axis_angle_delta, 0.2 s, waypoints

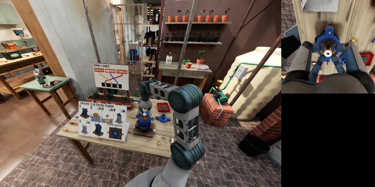R 508 -71 202, 0 0 -100, 32 -95 0, 32, tips 0 -26 158, 25 0 157, 0 26 158, -26 0 157. Base. Camera 23 134 782, 77 -27 -58, -33 -94 0

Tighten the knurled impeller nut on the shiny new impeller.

position: 0.0 0.0 0.0; rotation: 0.00 0.00 1.00 26.0; gripper: 3.2; thumb: 0.0 0.0 0.0; index: 0.0 0.0 0.0; middle: 0.0 0.0 0.0; ring: 0.0 0.0 0.0
base: 0.0 0.0 0.0
